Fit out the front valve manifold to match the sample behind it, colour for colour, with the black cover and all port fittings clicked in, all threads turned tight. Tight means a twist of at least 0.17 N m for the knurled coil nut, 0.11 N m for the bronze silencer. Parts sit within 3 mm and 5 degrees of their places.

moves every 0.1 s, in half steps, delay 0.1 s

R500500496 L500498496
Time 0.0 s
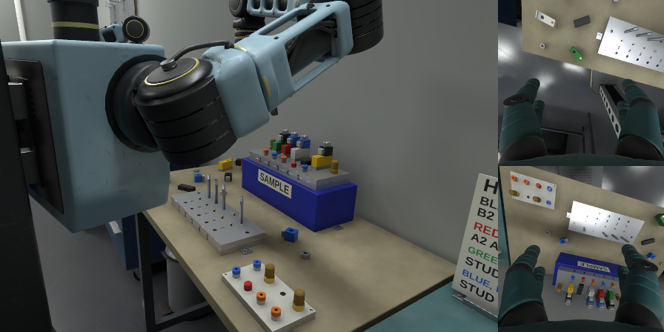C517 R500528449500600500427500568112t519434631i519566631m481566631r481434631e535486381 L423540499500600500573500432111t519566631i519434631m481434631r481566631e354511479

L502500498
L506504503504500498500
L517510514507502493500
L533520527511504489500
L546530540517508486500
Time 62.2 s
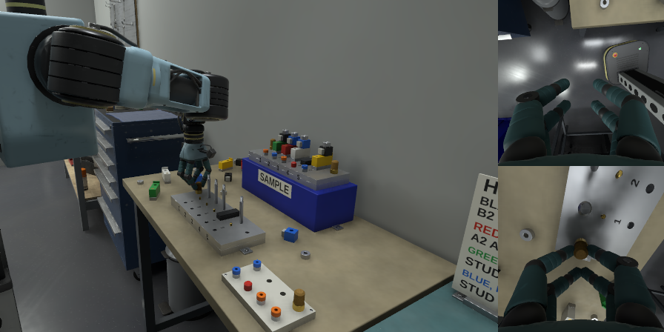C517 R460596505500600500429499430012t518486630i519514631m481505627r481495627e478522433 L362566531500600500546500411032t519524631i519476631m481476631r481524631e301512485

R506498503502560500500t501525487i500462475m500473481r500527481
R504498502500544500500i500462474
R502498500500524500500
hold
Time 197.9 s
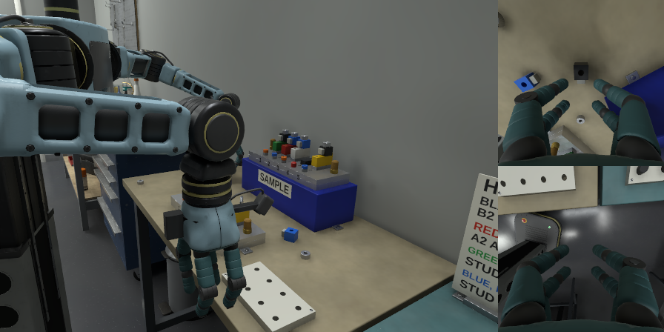C517 R489576348500600500547500412032t519476631i519524631m481524631r481476631e425508308 L483596548499600499600501496034t518525631i519475631m481475631r481525631e413510559

hold
hold
L498500500502500500500
hold
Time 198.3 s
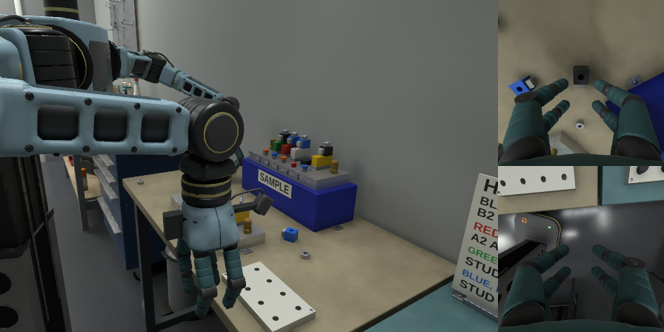C517 R489576348500600500547500412032t519476631i519524631m481524631r481476631e425508308 L483597548500600499600500496034t518525631i519475631m481475631r481525631e413511559

hold
hold
L498506498e508496499
L498516498
L498526500
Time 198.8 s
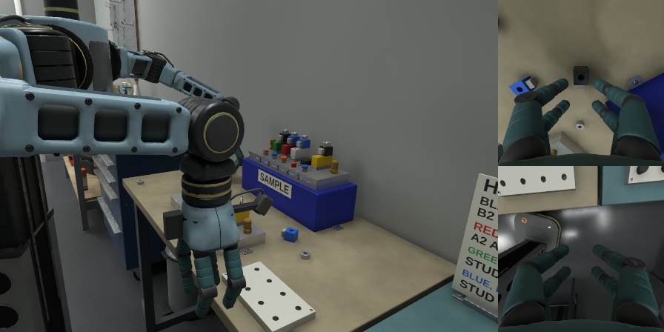C517 R489576348500600500547500412032t519476631i519524631m481524631r481476631e425509308 L483597548500600500600500496034t518525631i519475631m481475631r481525631e414510559

L498532500
L498530500
L498524500t500495500i500506500m500505500r500494500
L498514500i500510500r500490500
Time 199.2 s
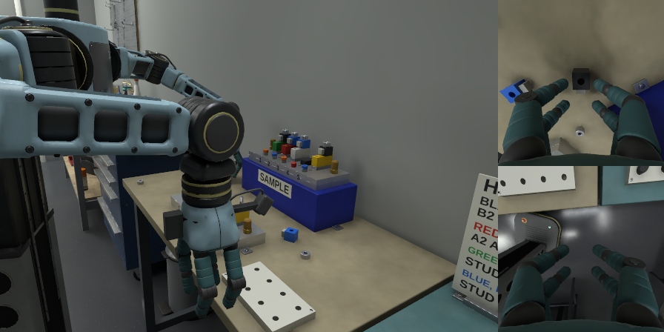C517 R489576348500600500547500412032t519476631i519524631m481524631r481476631e425509308 L483603548500600500600500496034t518525631i519475631m481475631r481525631e416512558

L498508500t500494500i500505500m500505500r500495500
Lt500494500i500505500m500505500r500495500
Lt500499500i500500499m500505500
Lt500497499i500504499m500502499r500497499
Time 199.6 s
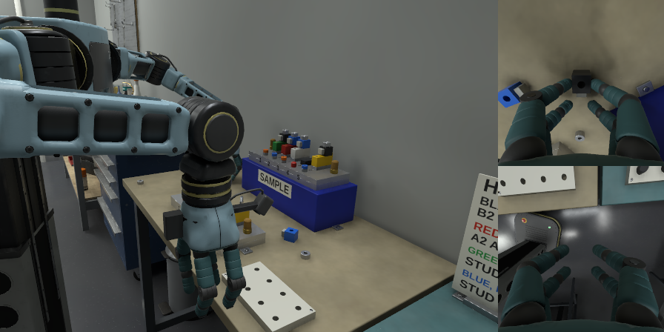C517 R489576348500600500547500412032t519476631i519524631m481524631r481476631e425509308 L483604548500600500600500496023t518519632i519480631m481481631r481517631e416512558

L498500500t500494497i500511496m500507497r500492497
L498498500t500489496i500516494m500512495r500487495
L498494500t500489496i500518494m500513495r500487495
L498484500
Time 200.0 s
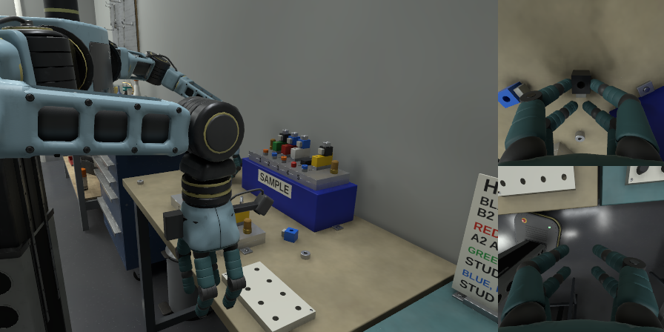C517 R489576348500600500547500412032t519476631i519524631m481524631r481476631e425509308 L483604548500600500600500496021t518518631i519482631m481492627r481506627e416512558

L498472498t500489496r500496498
L500450496
L501428488500502500500
L503406466500510500500
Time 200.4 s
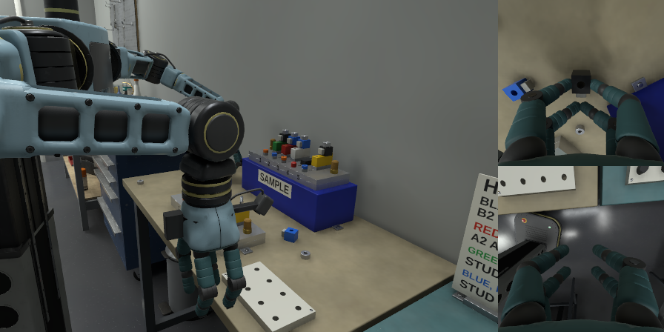C517 R489576348500600500547500412032t519476631i519524631m481524631r481476631e425509308 L483597548500600500600500496020t518518631i519482631m481493627r481506627e414510559

L504394437500518500500
L506396401500528500500
L510410374500534502500e535474491
L512436354500540502500e561476484
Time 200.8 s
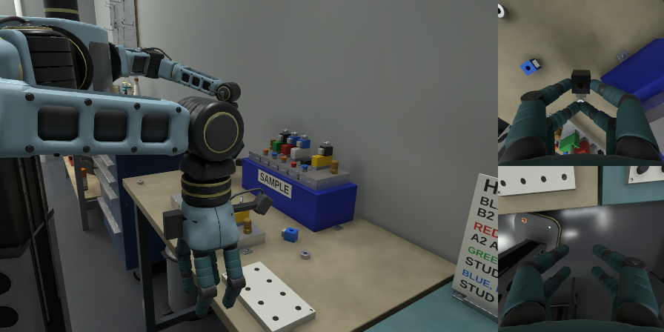C517 R489576348500600500547500412032t519476631i519524631m481524631r481476631e425509308 L484580534501600500598499482020t518518630i519481631m481493627r481506627e414506559

L513460346498542502500e580480476
L513480342498544502500e591486467
L513490342498544500500e600486456
L511498342498544500500
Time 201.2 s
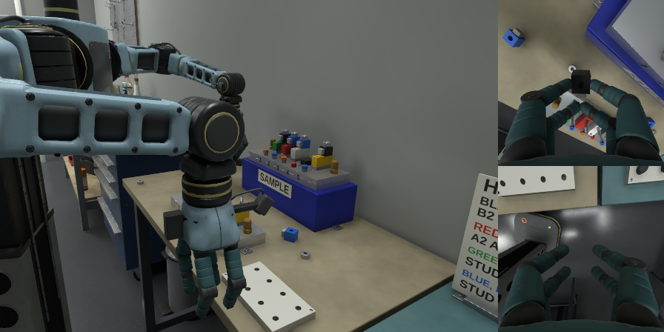C517 R489576348500600500547500412032t519476631i519524631m481524631r481476631e425509308 L487575508500600501591500459020t518518630i519481631m481493627r481506627e429503554

L511498342498544500500
L511500342498544500500
L513500342498544500500
L513500344498544500500
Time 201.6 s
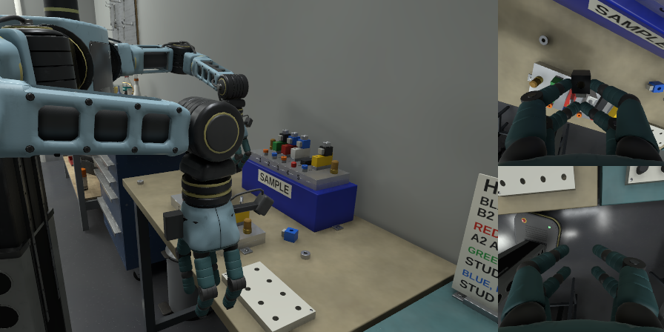C517 R489576347500600500547500412032t519476631i519524631m481524631r481476631e425509308 L490575482500600501578501437020t518518630i519481631m481493627r481506627e447503542

L513500346498544498500
L512502356498542498500t500490497i500518493e574504394
L510506372498536498500e559506402
L507506403498528498500e542508419
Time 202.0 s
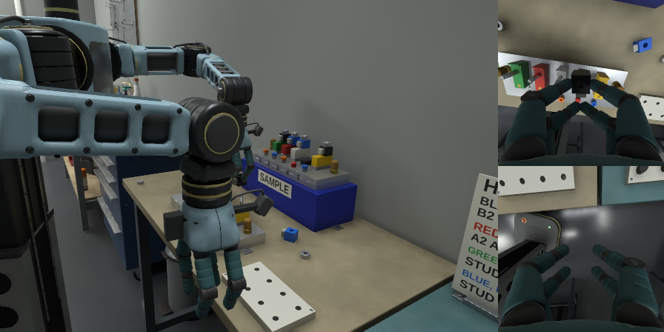C517 R489576347500600500547500412032t519476631i519524631m481524631r481476631e424509308 L493576458500600501560501420020t518518631i519482631m481493627r481506627e460504525

L502506436498518498500e527508443
L501504466498510498500e513506471
Le505502487
L498500496
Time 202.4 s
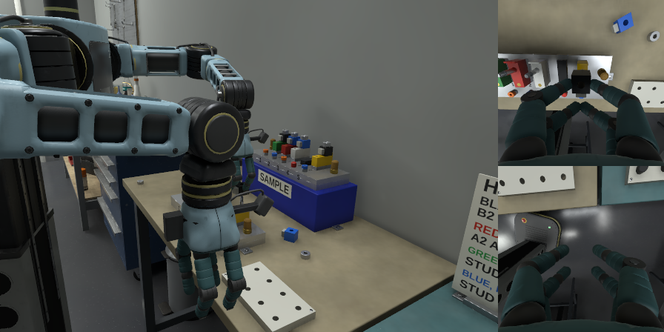C517 R489576347500600500547500412032t519476631i519524631m481524631r481476631e425508308 L494577449500600501554500416020t518518631i519482631m481493627r481506627e464505518

hold
hold
hold
L498502500502498500500
L498504500502496502500
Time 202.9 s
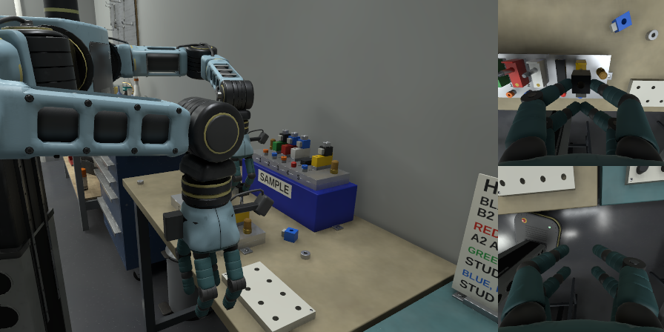C517 R489576347500600500547500412032t519476631i519524631m481524631r481476631e424509308 L494577449500600500554500416020t518518631i519482631m481493627r481506627e464505517

L498506500502496502500
L496508500
L496514500
L496518500
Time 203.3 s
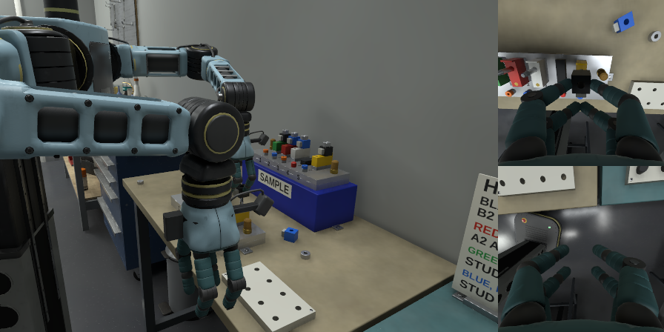C517 R489576347500600500547500412032t519476631i519524631m481524631r481476631e425509308 L494578449499600501555502417020t518518631i519482631m481493627r481506627e464506516

L496524502498502502500
L498528502496502504500
L498528502496502504500
L498526502
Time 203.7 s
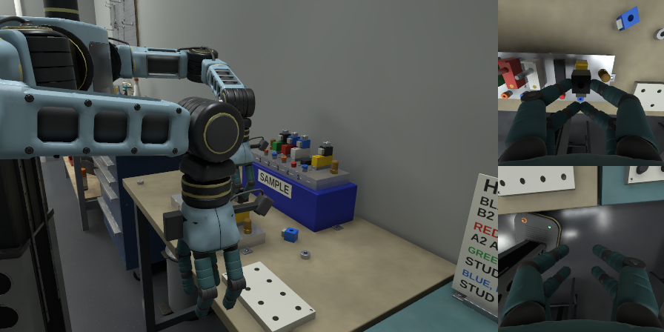C517 R489576347500600500547500412032t519476631i519524631m481524631r481476631e425509308 L494582449498600500555502416020t518518631i519482631m481493627r481506627e464508516

L498520500
L498516500
L496514500502498496500
L496512500503498494500
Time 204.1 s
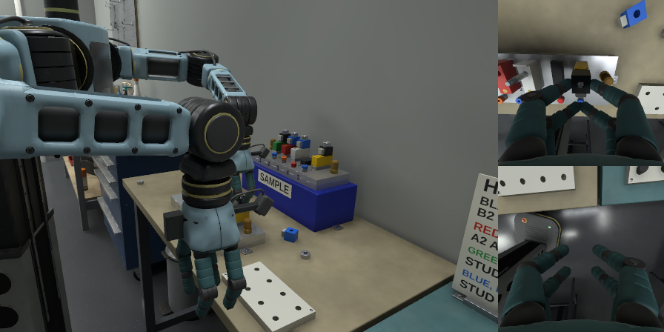C517 R489576347500600500547500412032t519476631i519524631m481524631r481476631e424509308 L494586449497600500554502416020t518518631i519482631m481493627r481506627e464510516

L496508500503498494500
L498504500
hold
hold
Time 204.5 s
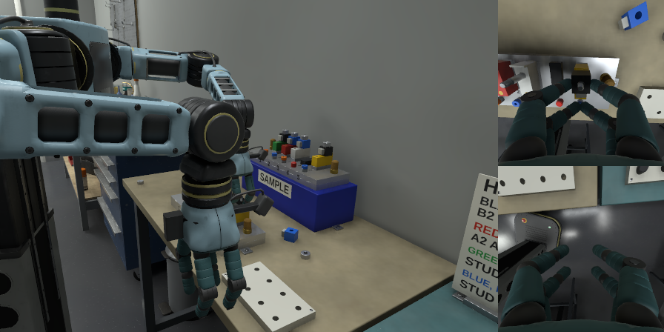C517 R489576347500600500547500412032t519476631i519524631m481524631r481476631e424509308 L494587449500600502555502417020t518518631i519482631m481493627r481506627e465510515

Lt500495499i500510497m500502499r500498499
L498498500t501500500i500499500m500501500r500501500
Lt500502500i500498500m500498500r500502500
L498496502t500504500i500496500m500496500r500504500
L501488506500504500500t500504500i500496500m500495500r500504500
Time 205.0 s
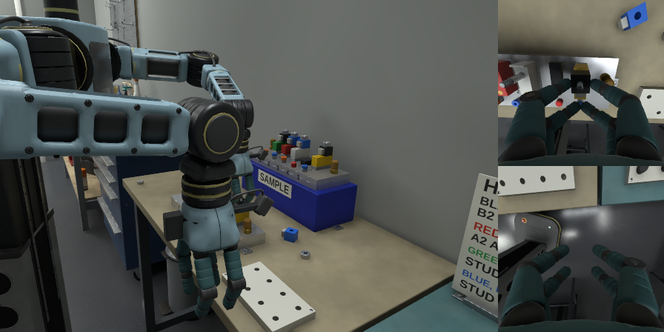C517 R489576347500600500547500412032t519476631i519524631m481524631r481476631e425509308 L494587449500600502555502417026t519521631i519478631m481491627r481508627e465510515

L507476509500510500500t499500500i500501500m500499500r500501500
L524464520500524500500t500503500i500497500m500490503r500511503
L545458530498544500500m500489503r500513503
L570468535498566500500m500489503r500513503
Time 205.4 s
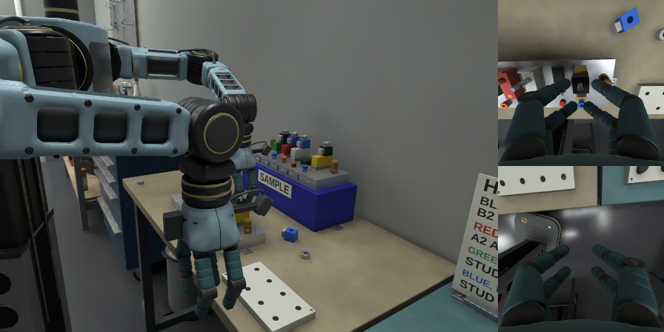C517 R489576347500600500547500412032t519476631i519524631m481524631r481476631e425509308 L497582451500600502545502411032t518524631i519476631m481483629r481517629e464508517

L586488532498584502500m500493502
L596520517498596500500m500495501r500505501
L596546497498600500500
L590568477498594498500
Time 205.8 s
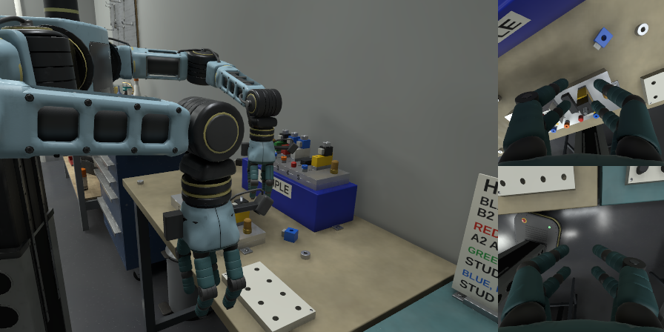C517 R489576347500600500547500412032t519476631i519524631m481524631r481476631e425509308 L513584455499600501494500400034t519525631i519474631m481476631r481525631e466510511

L577576462498584496500
L557568462498564496500
L537548470500546496500
L518528482
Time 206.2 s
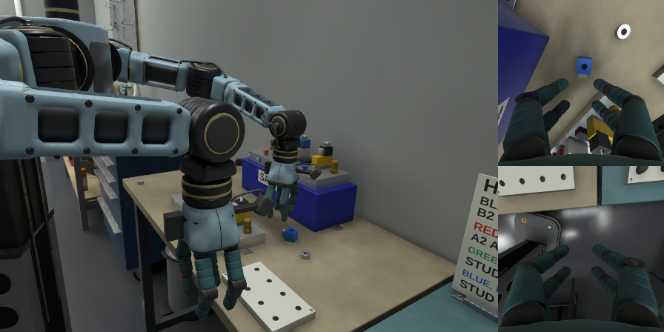C517 R489576347500600500547500412032t519476631i519524631m481524631r481476631e424509308 L524594449498600500457499410034t519525631i519474631m481475631r481525631e467517499

L507512491500512496500
L500504498
hold
hold
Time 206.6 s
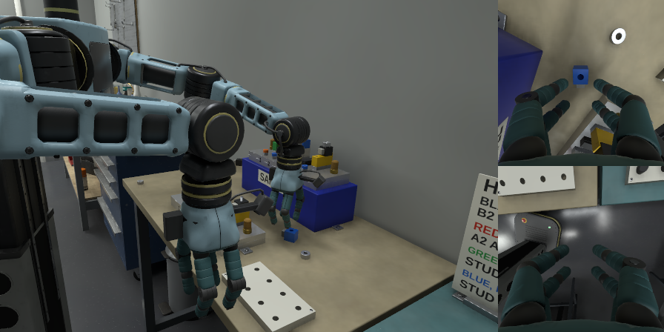C517 R489576347500600500547500412032t519476631i519524631m481524631r481476631e424509308 L526597448499600500450500413034t519525631i519474631m481475631r481525631e467520493

hold
L498506502
L498514502
L498528502
L498534502
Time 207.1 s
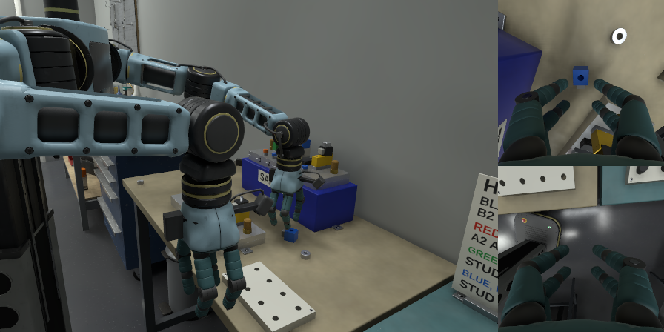C517 R489576347500600500547500412032t519476631i519524631m481524631r481476631e424509308 L526598448500600500450500413034t519525631i519474631m481475631r481525631e467521492

L498532502
L496524502t500495500i500506499m500505500r500495500
L496514502500500498500m500510500r500490500
Lt500495500i500505500m500504500r500496500
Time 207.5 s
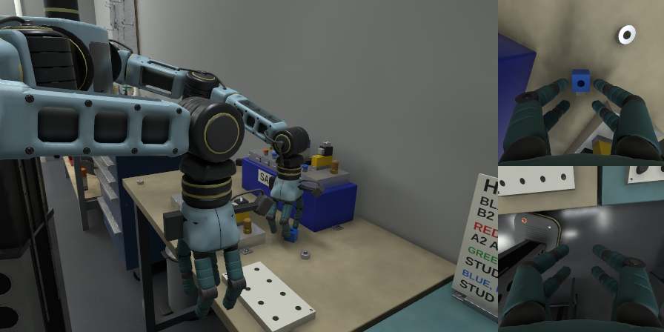C517 R489576347500600500547500412032t519476631i519524631m481524631r481476631e424509308 L526603448499600500450500413032t519524631i519475631m481476631r481524631e466524490

L498502502t500495500i500505500m500505500r500495500
Lt500495500i500504500m500503500r500497500
Lt500498499i500503499
Lt500495498i500509497m500507497r500493497
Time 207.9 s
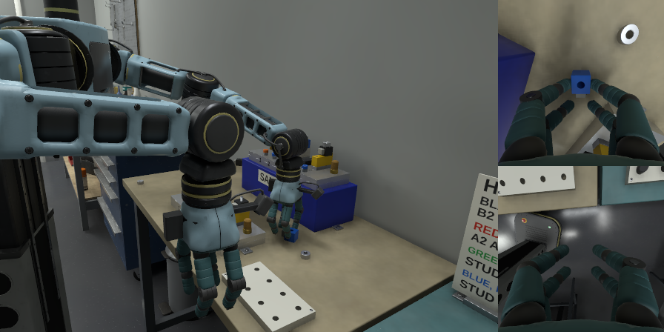C517 R489576347500600500547500412032t519476631i519524631m481524631r481476631e424509308 L526604448500600500450500413023t519519631i519480631m481483631r481517631e466524490

L496498502t500491496i500516494m500513495r500487495
L496494502t500490496i500517493m500513494r500487494
L494486505500496500500t500489496i500517494m500510496r500490496
L491478511500492500500m500505498r500495498
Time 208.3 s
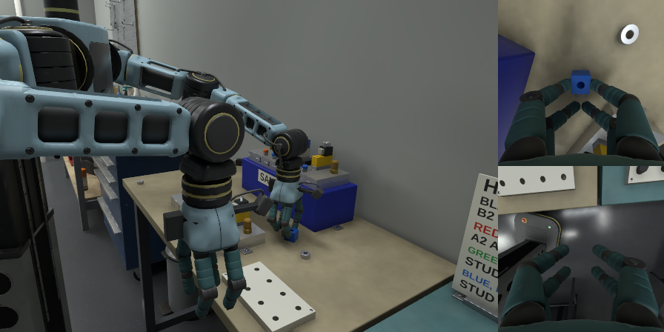C517 R489576347500600500547500412032t519476631i519524631m481524631r481476631e425509308 L526604448500600500450500413021t519518630i519481631m481493627r481507627e466524490

L478462526500482500500t500490497i500517494
L462444546500468500500
L438426566500450500500
L419412580500436500500
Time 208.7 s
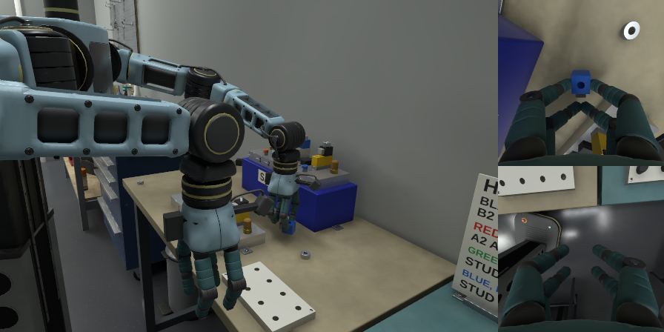C517 R489576347500600500547500412032t519476631i519524631m481524631r481476631e424509308 L522597452501600500461500408020t519518630i519481631m481494627r481506627e467518504

L399406580498426502500
L386408571498420502500
Re504498500 L377420558498418504500e448444606
L372438545500418504500
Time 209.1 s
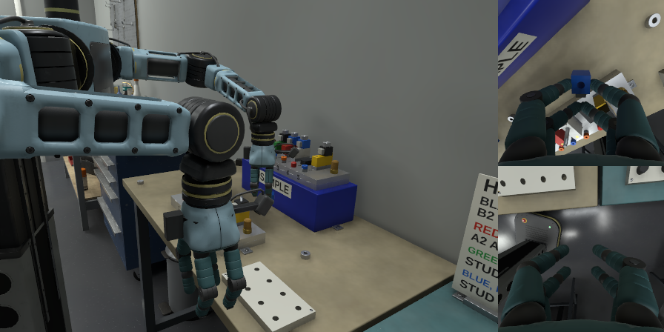C517 R489576348500600500547500412032t519476631i519524631m481524631r481476631e424509308 L506582465502600499503499400020t519518630i519481631m481494627r481506627e459507527

L376460530501424506500
L389480517501434506500
L414496508500450504500
L440506504500466504500
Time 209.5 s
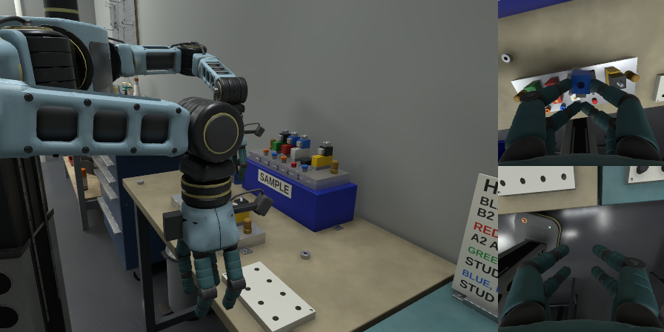C517 R489576347500600500547500412032t519476631i519524631m481524631r481476631e425509308 L486576469501600500543499410020t519518630i519481631m481494627r481506627e452503537

L466506501500482502500
hold
hold
hold
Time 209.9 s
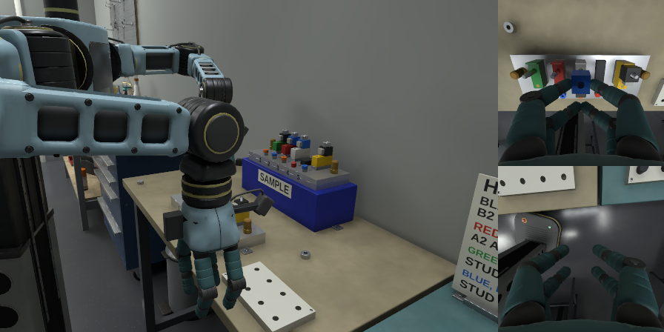C517 R489576347500600500547500412032t519476631i519524631m481524631r481476631e425509308 L481577469501600500553500415020t519518630i519481631m481494627r481506627e451504538

hold
L498502502500498500500
L498506502502496500500
L498508500
L496510500
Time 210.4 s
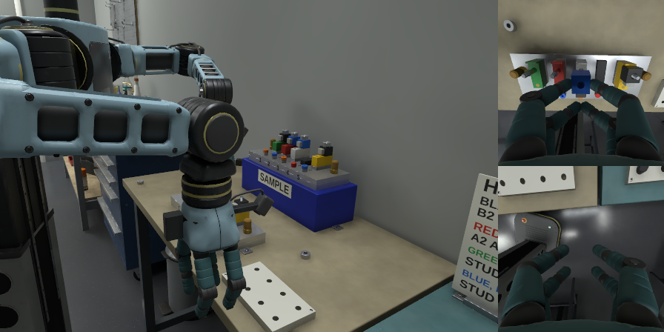C517 R489576347500600500547500412032t519476631i519524631m481524631r481476631e425509308 L481578469500600501554500416020t519518630i519481631m481494627r481506627e451504537

L496514500500498500500
L496518502
L498524502498502502500
L498526502496504504500
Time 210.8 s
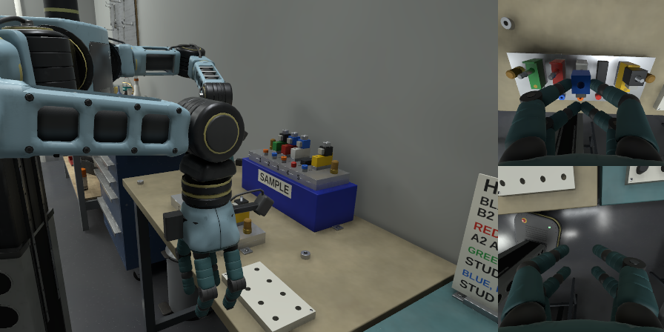C517 R489576347500600500547500412032t519476631i519524631m481524631r481476631e425509308 L481581469500600500555501416020t519518630i519481631m481494627r481506627e452505537

L498528502
L496526502496502502500
L496520502
L496516500500500500500
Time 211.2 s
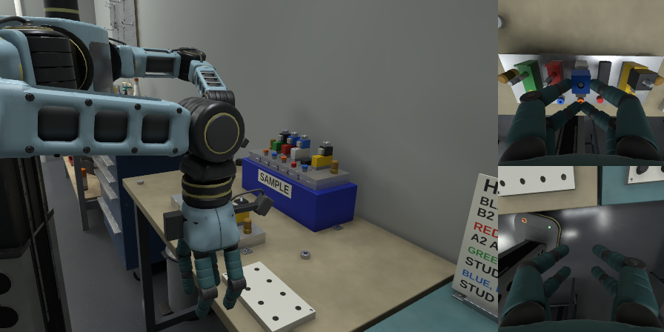C517 R489576347500600500547500412032t519476631i519524631m481524631r481476631e425509308 L481585469498600499554500416020t519518630i519481631m481494627r481506627e452508537

L496514500502498496500
L498514500503496494500
hold
hold
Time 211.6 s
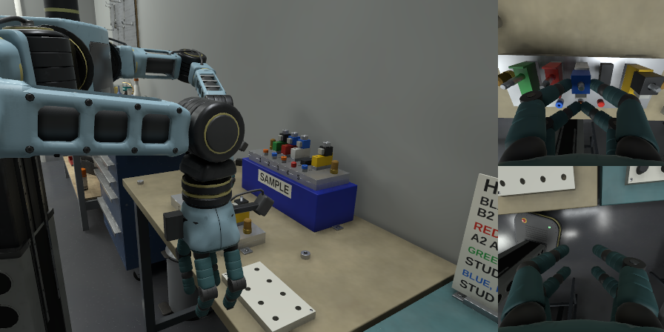C517 R489576347500600500547500412032t519476631i519524631m481524631r481476631e425509308 L481587469500600500555500416020t519518630i519481631m481494627r481506627e452509537

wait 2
Lt500495498i500509497m500502499r500498499
L496500500t501500500i500501500m500500499r500499500
L496498500t500502500i500498500m500498500r500502500
L498496500t500504500i500496500m500496500r500504500
L498488502t500504500i500496500m500496500r500505500
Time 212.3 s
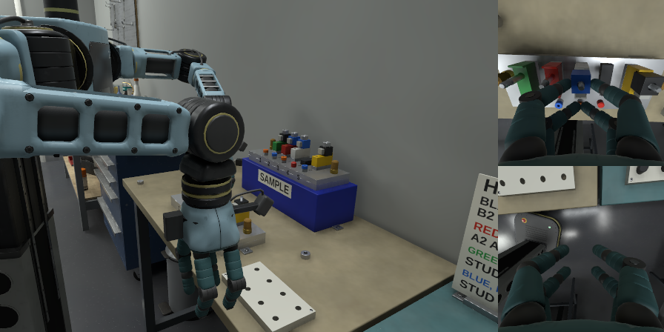C517 R489576347500600500547500412032t519476631i519524631m481524631r481476631e425509308 L481587469500600500555500417026t519521631i519479631m481491627r481508627e452509536

L497478506500496500500t499500500i500500499m500499500r500501500
Re502502500 L494460517500482500500t500502500i500498500m500489502r500511502e487476515
L489448531500462500500t500503500i500498500m500488503r500512503e476472524
L483450554500434500500m500488503r500512503e456474544
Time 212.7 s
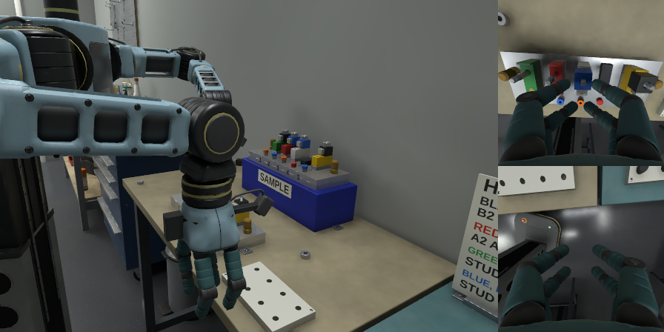C517 R489576347500600500547500412032t519476631i519524631m481524631r481476631e425509308 L480582471501600500562500422031t519524631i519477631m481483629r481517629e450506539

L477460577500408500500i500498500m500492502r500508502e436482561
L473478597500386500500e418490568
L473490611500372500500
L472500621500364502500
